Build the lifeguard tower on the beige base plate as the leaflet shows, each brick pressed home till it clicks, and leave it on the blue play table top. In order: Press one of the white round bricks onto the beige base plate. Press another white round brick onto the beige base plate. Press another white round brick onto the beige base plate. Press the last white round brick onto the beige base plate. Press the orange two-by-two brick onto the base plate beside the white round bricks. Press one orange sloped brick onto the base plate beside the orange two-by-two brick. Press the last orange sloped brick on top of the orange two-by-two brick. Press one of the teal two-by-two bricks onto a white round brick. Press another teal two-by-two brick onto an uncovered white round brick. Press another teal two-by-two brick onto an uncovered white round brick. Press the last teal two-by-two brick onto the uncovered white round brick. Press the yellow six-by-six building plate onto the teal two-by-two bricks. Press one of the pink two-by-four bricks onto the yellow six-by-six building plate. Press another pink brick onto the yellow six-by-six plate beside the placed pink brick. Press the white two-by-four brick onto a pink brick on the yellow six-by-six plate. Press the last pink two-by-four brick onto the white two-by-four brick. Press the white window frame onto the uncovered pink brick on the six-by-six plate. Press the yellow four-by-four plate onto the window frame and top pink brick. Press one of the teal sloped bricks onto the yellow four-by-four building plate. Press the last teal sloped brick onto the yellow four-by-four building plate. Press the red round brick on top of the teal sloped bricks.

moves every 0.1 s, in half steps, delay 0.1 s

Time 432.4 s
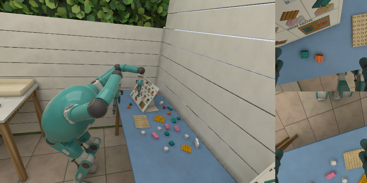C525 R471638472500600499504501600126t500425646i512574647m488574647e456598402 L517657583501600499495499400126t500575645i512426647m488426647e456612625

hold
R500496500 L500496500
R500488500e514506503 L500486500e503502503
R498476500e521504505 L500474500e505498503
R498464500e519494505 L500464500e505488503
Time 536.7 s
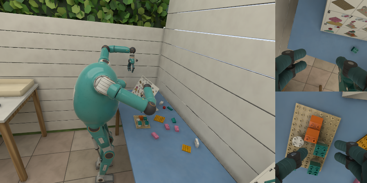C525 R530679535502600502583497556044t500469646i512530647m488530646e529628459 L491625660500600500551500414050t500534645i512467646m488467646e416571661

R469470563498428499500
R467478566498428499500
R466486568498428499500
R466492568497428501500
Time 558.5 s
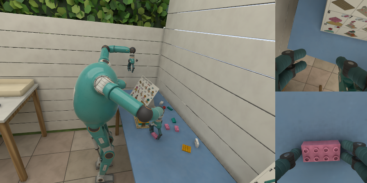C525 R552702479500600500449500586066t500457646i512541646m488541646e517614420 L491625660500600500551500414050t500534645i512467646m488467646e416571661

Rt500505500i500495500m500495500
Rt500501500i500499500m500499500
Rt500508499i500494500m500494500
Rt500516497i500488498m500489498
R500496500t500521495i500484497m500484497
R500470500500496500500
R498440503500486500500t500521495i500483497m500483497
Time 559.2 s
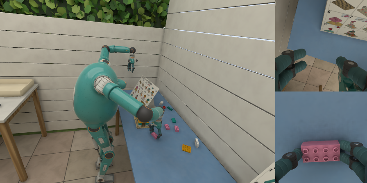C525 R552702479500600500448500586058t500462645i512537646m488537646e517614420 L491625660500600500551500414050t500534645i512467646m488467646e416571661

R488418516500466500500
R479408534500446500500
R468410549500436500500
R460422558500434500500e518462521
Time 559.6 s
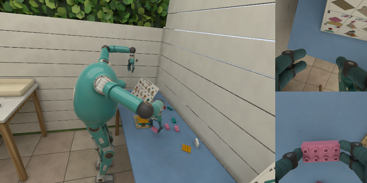C525 R549686483500600500430500571058t500462645i512537646m488537646e517606419 L491625660500600500551500414050t500534645i512467646m488467646e416571661

R453438568500434500500
R443456576500434500500
R437484579499434502500
R439506576499436502500
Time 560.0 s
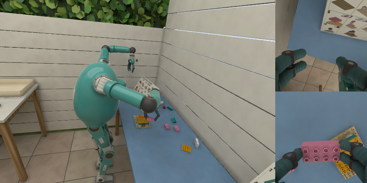C525 R539672497500600500404500529058t500462645i512537646m488537646e522600425 L491625660500600500551500414050t500534645i512467646m488467646e416571661

R453536556500444500500
R469556535500454500500
R484560516500470500500
R495548504
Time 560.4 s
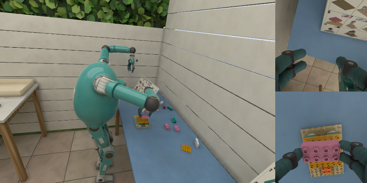C525 R529679509500600500401500487058t500462645i512537646m488537646e528606436 L491625660500600500551500414050t500534645i512467646m488467646e416571661

R501530498
R500510500
hold
hold
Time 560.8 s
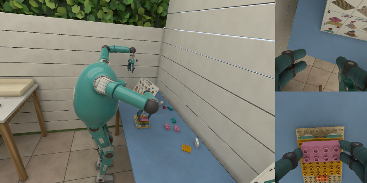C525 R529685510500600500402500482058t500462645i512537646m488537646e528610437 L491625660500600500551500414050t500534645i512467646m488467646e416571661

R502508501501500503500t500524494i500480496m500481496
R503514502t500529492i500477495m500477495
R503514502
R502510501t500529492i500476495
